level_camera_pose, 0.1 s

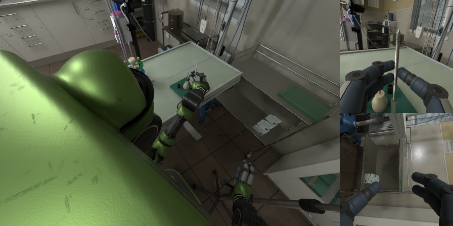R 341 615 105, 46 17 87, 8 -99 15, 49, tips 0 -34 145, 12 33 146, -12 33 146. L 153 478 589, -9 10 99, 100 0 9, 1, tips 0 9 145, 12 -10 147, -12 -9 147. Base. Head 52 57. Camera 642, 0 83 55, 100 0 0
R585654276546517587508401515049t500500500i500500500m500500500 L538619397491510599600500509001t500500500i500500500m500500500 B500500500 E500500

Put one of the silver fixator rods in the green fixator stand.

L537622396489501599599500511000t500497499i500503499m500504499
